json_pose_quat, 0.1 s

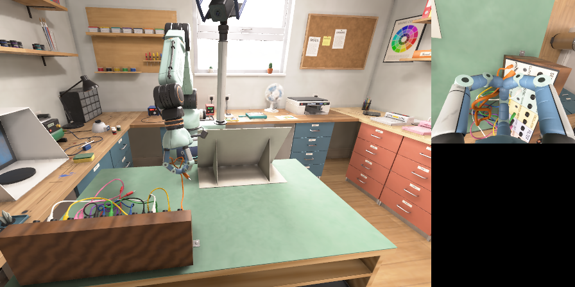R 568 -15 1005, 21 13 -97, 90 -40 14, 2, tips 0 -8 133, 6 4 129, -8 7 133. Base. Camera 1140 12 1339, -92 13 -38, 13 99 1
{"arm": {"position": [0.568, -0.015, 1.005], "rotation": [0.003, 0.828, 0.546, 0.126], "gripper": 0.002, "thumb": [0.000, -0.008, 0.133], "index": [0.006, 0.004, 0.129], "middle": [-0.008, 0.007, 0.133]}, "base": [0.000, 0.000, 0.000]}

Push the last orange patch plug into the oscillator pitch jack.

{"arm": {"position": [0.577, -0.055, 1.033], "rotation": [0.104, 0.875, 0.470, 0.050], "gripper": 0.000, "thumb": [0.000, -0.005, 0.130], "index": [0.006, 0.003, 0.129], "middle": [-0.003, 0.002, 0.128]}}
